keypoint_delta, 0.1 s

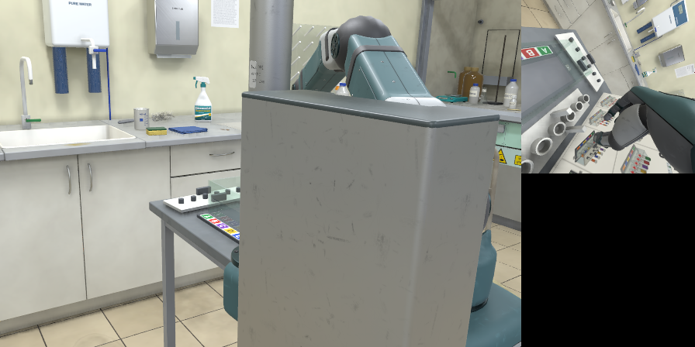R 102 295 1303, 29 94 18, -55 1 84, 15, tips 16 25 125, 15 68 125, 6 43 75. Base. Camera 464, 1 25 97, 100 -3 0

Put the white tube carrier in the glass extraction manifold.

R494508499497501507502500499t500500500i500500500m500500500 B500500500
